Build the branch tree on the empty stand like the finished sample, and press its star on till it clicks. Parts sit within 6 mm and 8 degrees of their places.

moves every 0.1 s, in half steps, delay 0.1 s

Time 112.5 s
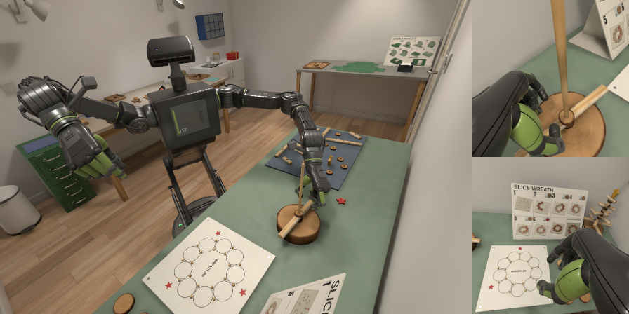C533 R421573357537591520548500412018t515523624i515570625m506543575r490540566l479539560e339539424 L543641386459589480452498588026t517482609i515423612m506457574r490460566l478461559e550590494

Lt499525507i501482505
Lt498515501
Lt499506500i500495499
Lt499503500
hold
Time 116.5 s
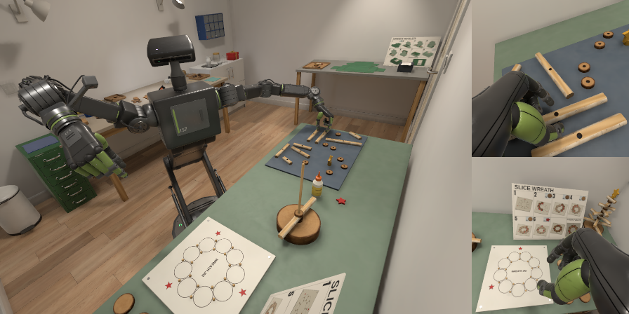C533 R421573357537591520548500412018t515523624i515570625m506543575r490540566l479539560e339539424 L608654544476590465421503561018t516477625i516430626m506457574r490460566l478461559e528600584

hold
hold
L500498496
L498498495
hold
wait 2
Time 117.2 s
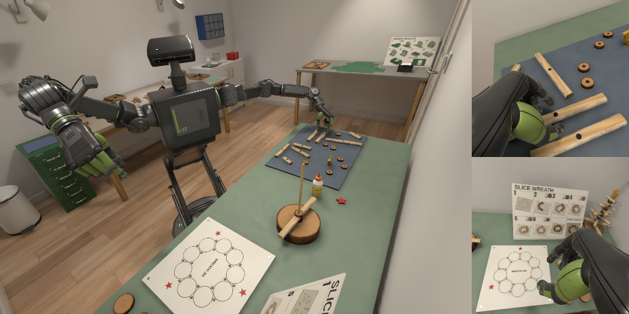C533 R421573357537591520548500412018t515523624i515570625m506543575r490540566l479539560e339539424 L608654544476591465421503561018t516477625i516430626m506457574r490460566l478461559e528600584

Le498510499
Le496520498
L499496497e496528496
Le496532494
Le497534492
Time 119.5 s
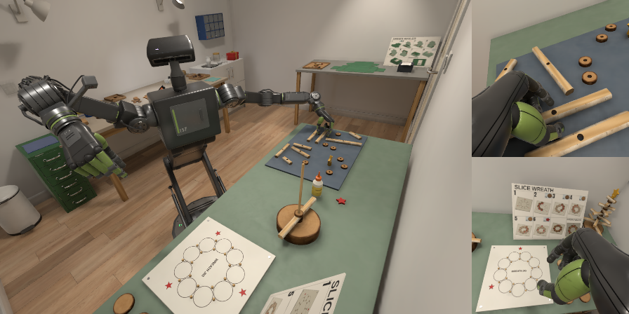C533 R421573357537591520548500412018t515523624i515570625m506543575r490540566l479539560e339539424 L609660542476590465421503561018t516476625i516430626m506457574r490460566l478461559e529613579

Lt499494500i500507500
Lt499493499i500507499
Lt498493499i500507499
Li500506500
Lt499496499i501503499
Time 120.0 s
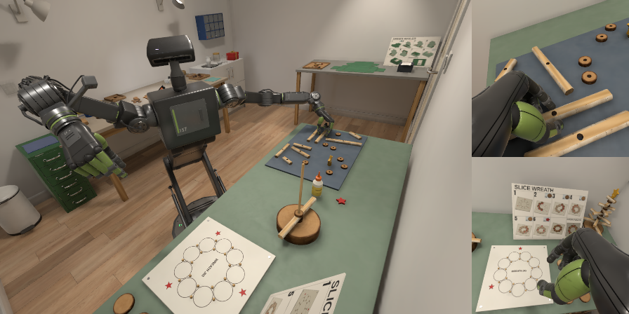C533 R421573357537591520548500412018t515523624i515570625m506543575r490540566l479539560e339539424 L608661542476590465421503561008t517472625i515439626m506457574r490460566l478461559e529613579

Lt499492498i501507498m500500498r500499498l501500498
Li501506497m500500497r500500497
Lt499490498i501507498m500500497r500500497l501500497
Lm500500497r500500497
Lm500500497r500500497l500500498
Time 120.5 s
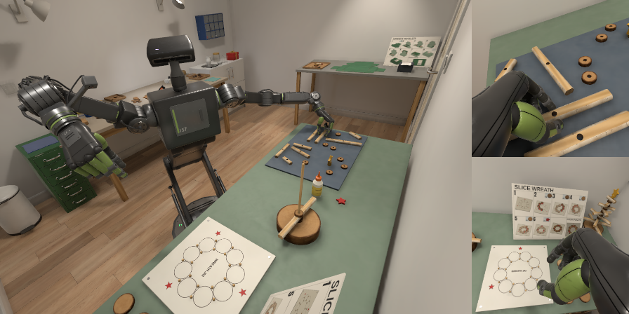C533 R421573357537591520548500412018t515523624i515570625m506543575r490540566l479539560e339539424 L608661542476590465421503561007t517471625i516441625m506456571r490460563l479461557e529613579

Lm500500497r500500497l500500498
L501500498
L499488497m500500497r500499498l500499498
L499470493500498500500
L496452473500496500500t501494498i501506498m500499498r499499499l500499499
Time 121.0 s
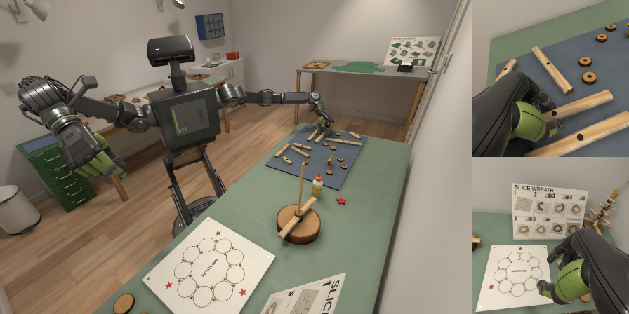C533 R421573357537591520548500412018t515523624i515570625m506543575r490540566l479539560e339539424 L609660542476590465421503561007t516470625i516440626m506456567r491460559l479461554e529613579

L493444452500492500500i500505499m500499500r499499500l500499500
L489446425500486500500m500500501r500499501l500500501
L489454402500482500500m500501502e494492508
L487456388500480500500t500495499r500500501l500500501e504486502
L486454381500478500500e516476495
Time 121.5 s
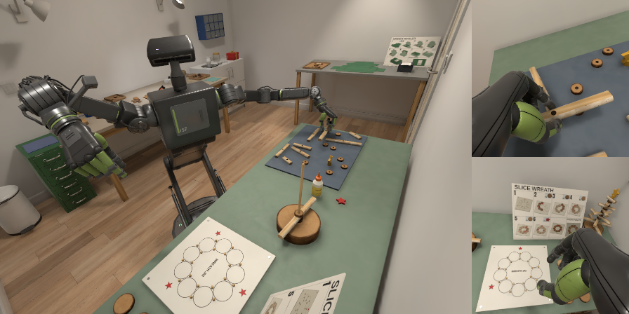C533 R421573357537591520548500412018t515523624i515570625m506543575r490540566l479539560e339539424 L607648527479591463415502553007t516470624i515439626m507456567r490458559l478460554e527610582

L486454381500478500500i501507497e527468487
L486454381498478499500i501508498e537464476
L484454380497478501500t501493499i501508498e544458466
L484454380499478502500i501506498m500500499e549456455
L483456384500476500500t501492498i501507497r500500499
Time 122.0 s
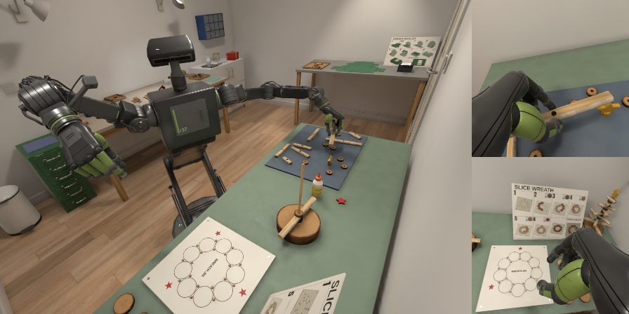C533 R421573357537591520548500412018t515523624i515570625m506543575r490540566l479539560e339539424 L604636495487591460407503536007t516471625i515440626m507456567r490458560l478459554e535601577

L478452384498476499500t501493498i501506498l501500499
L471452385497476501500i501507498
L463452387499476502500t501492498i501508498m500499499
L454452392500476500500r500499499
L446450394500476500500m500500498l500499499
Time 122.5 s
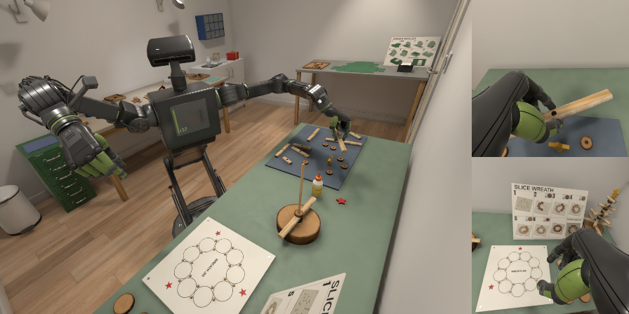C533 R421573357537591520548500412018t515523624i515570625m506543575r490540566l479539560e339539424 L598624463496591458401502515007t516470625i516440626m507456566r490458559l479460553e548587559

L437452399500478500500m500500499r500499499e525434396
L430454404500478500500e516432394
L426452411500478500500e505434393
L422454416500478500500
L418454418500478500500
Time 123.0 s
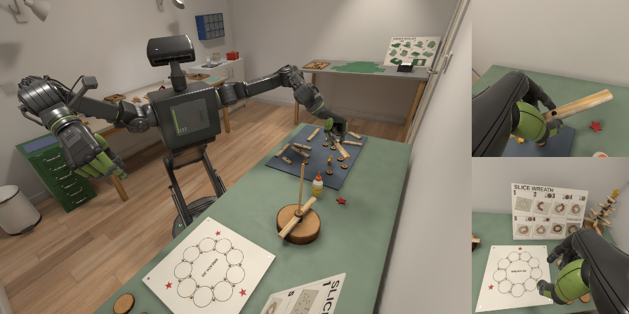C533 R421573357537591520548500412018t515523624i515570625m506543575r490540566l479539560e339539424 L582612436505591458400503494007t516470625i516440626m507456565r490457558l478459552e554570532

L412454417499478502500
L412454417500478500500e462450380
L414456418500478500500e449450380
L414454418500478500500
L413454420500480500500
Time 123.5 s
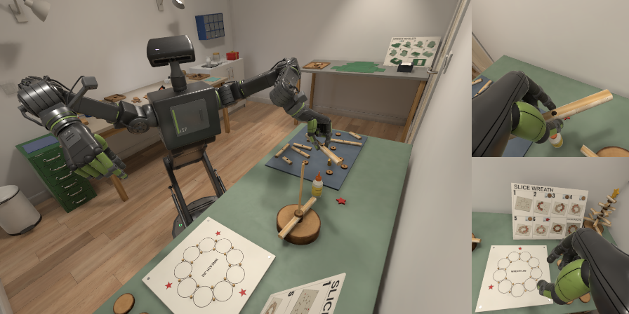C533 R421573357537591520548500412018t515523624i515570625m506543575r490540566l479539560e339539424 L560600413514591460404503473007t516470625i516440626m507456565r490457558l478459552e546556500

L418458423500480500500
L428462430498482499500
L445472450500486500500e431488432
L467480472500492500500
L488488489
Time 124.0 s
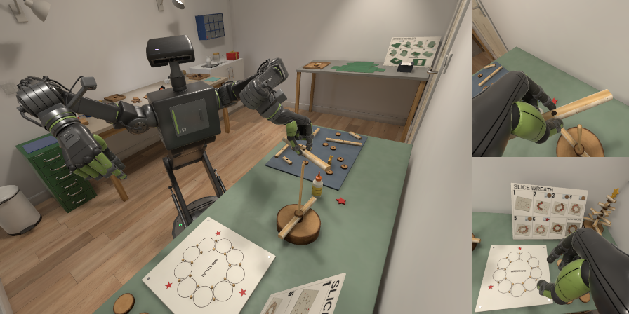C533 R420573357537591520548500412018t515523624i515570625m506543575r490540566l479539560e339539424 L539590394520591464410503457007t516470625i516440626m507456565r490457558l478459552e526551474

L498496499497500501500t501493499i501507498
Lt501495499i501505499m500500501r500501500l500501501
Lm500500502r500501501
Lr500501502l500501502
Lt500495499
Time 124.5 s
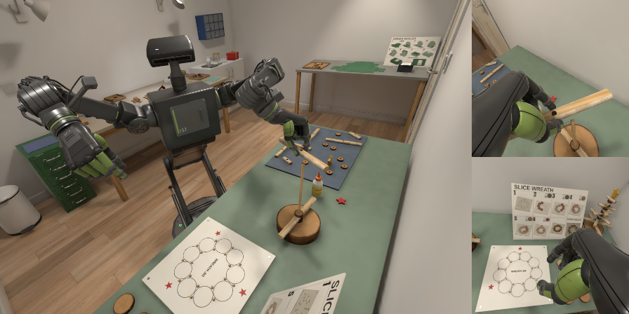C533 R421573357537591520548500412018t515523624i515570625m506543575r490540566l479539560e339539424 L538589392521591463410502456008t517470625i516440626m507456566r490458558l478459553e524551472

L502498505
L503498508
hold
hold
Lm500501501l501500500
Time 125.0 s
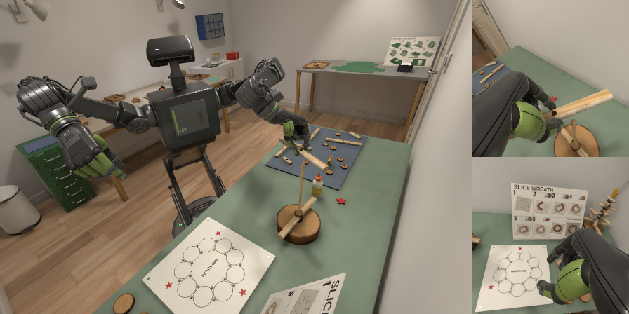C533 R421573357537591520548500412018t515523624i515570625m506543575r490540566l479539560e339539424 L538589392521591463410502456008t517471625i516440626m507456567r490459560l478460555e525551473

hold
L500498500
L500500491501500498500
L501502480502502496500
L502502474503502495500
L502504474
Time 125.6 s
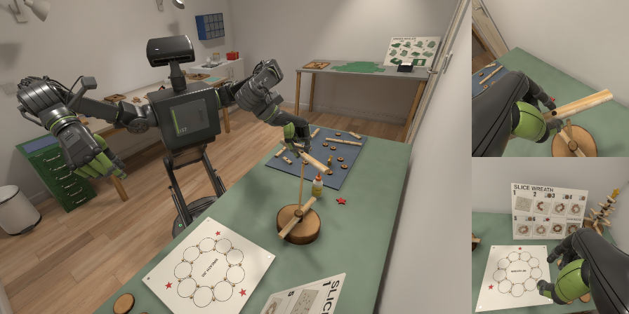C533 R421573357537591520548500412018t515523624i515570625m506543575r490540566l479539560e339539424 L538590389522591464410504457007t517471625i516440626m507457568r490459560l479460554e523551470

L499508479502502496500
L499510488
L502510496
L502510501498500499500
L501510503
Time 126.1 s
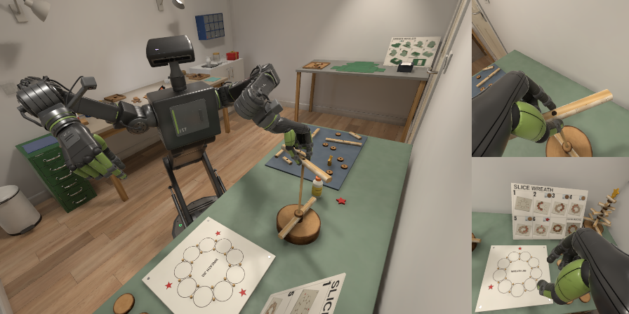C533 R420573357537591520548500412018t515523624i515570625m506543575r490540566l479539560e339539424 L538593385524591465410507457007t517471625i516440626m507457568r490459560l479460554e519554466

L500508504
hold
hold
hold
L501510503
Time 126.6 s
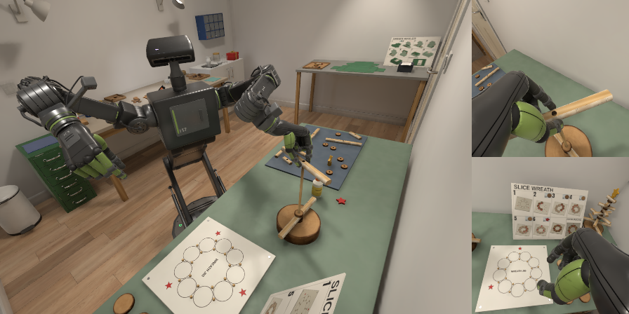C533 R421573357537591520548500412018t515523624i515570625m506543575r490540566l479539560e339539424 L538594385524590464410507458007t517471625i516440626m507457568r490459560l479460554e519555466

L501528503
L501550503
L501568503e508526493
L501578503e508530493
L501578503e509536491
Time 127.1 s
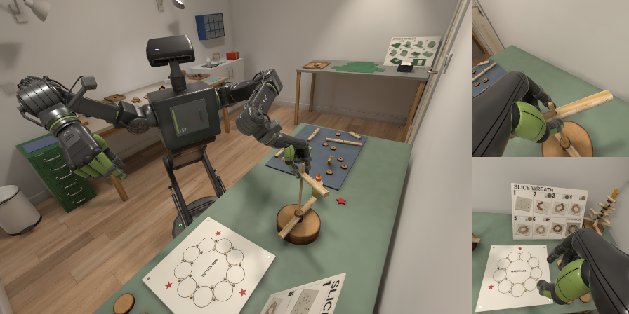C533 R421573357537591520548500412018t515523624i515570625m506543575r490540566l479539560e339539424 L538607385524590464410507457007t517471625i516440626m507457568r490459560l479460554e521559465

L501578503e507540490
L501580503e504540488
L501582503e503542490
L501580503e501544489
L501578503e497544487
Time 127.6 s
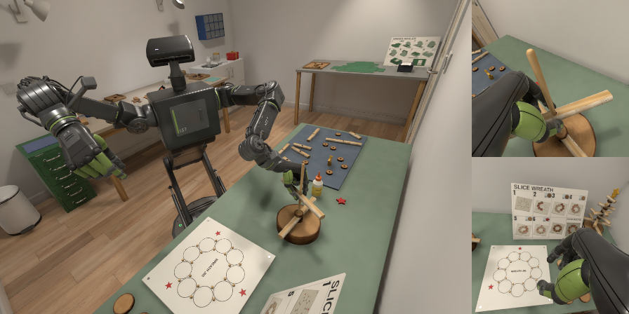C533 R420573357537591520548500412018t515523624i515570625m506543575r490540566l479539560e339539424 L538629385524590465410507458007t516471625i516440626m507457568r490459560l479460554e523569463

L501574503e496542489
L499558502
L501538503
L501516503
hold
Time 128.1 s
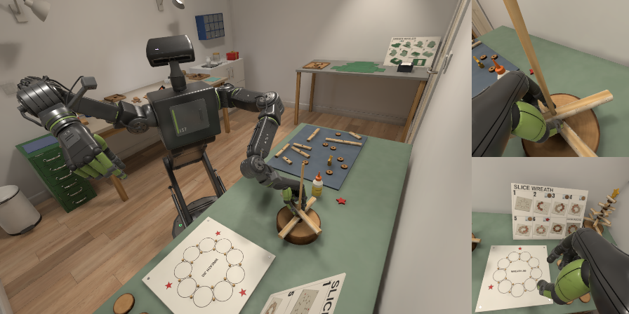C533 R421573357537591520548500412018t515523624i515570625m506543575r490540566l479539560e339539424 L538645385524590464410507457007t517471625i516440626m507457568r490459560l479460554e523579460

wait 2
Lt500496499i500504498
L501500503t500499500i500502500
Lt500501500i500499500
Lt500503500i500497500
Lt500505500i500495500
Lt499509499i499489499m500500502r500500502l500500502
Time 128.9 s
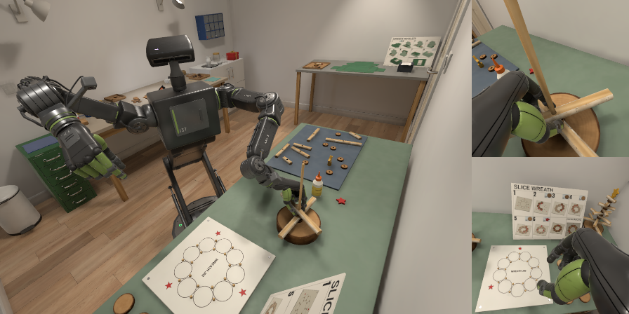C533 R420573357537591520548500412018t515523624i515570625m506543575r490540566l479539560e339539424 L538645385524590464410507458009t517472625i516438626m507456568r490459560l479460554e523579460

Lt499506499i500492499l500501503
Lt499501500i500496500m500500502r500500502l500502503
Lt499498500m499500504r500500502l500501503
Lm499500504
L501496503m500500502r500500502
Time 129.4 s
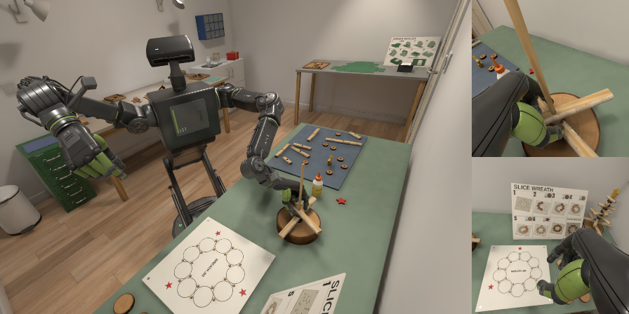C533 R420573357537591520548500412018t515523624i515570625m506543575r490540566l479539560e339539424 L538645385524590465410507458020t516478624i515429626m506457571r490459563l478462558e523579460

L498488508m500500502
L495478515r500501502
L492466521
L489458526
L491460522
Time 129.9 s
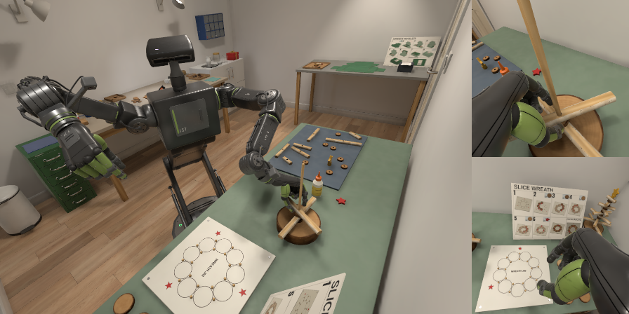C533 R421573357537591520548500412018t515523624i515570625m506543575r490540566l479539560e339539424 L537641387524590465410507458019t515477624i516429626m506457574r490460566l478461559e525577462

L495472518
L497486510
L500494504
hold
L501498503
